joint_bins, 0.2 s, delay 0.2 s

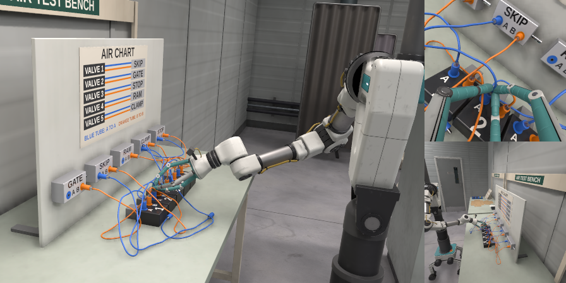R joints 8 54 -41 109 -4 -31 149, 632 -262 87, 83 21 -51, 24 -97 0, 1, tips 0 -11 199, 2 1 200, -7 4 199. Torso joints 485. Base. Camera 183 948 607, 21 -94 -26, -97 -23 7

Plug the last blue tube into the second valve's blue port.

128 128 128 128 128 128 128 26 128 118 130 143 137 130 118 134 130 128 128 128 128
